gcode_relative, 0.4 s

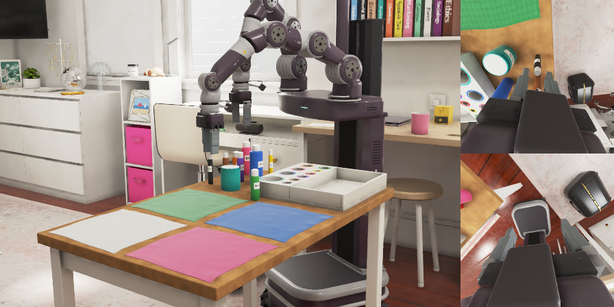R 332 -111 160, 0 0 -100, 0 -100 0, 94. L 581 190 118, 0 0 -100, 18 -98 0, 34. Base. Camera 1255 1928 465, -39 -90 -19, -92 40 -2

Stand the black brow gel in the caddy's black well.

T2 G91 G1 X1.3 Y0.3 Z-28.3 A-0.4 B-0.5 C0.5 S34.0
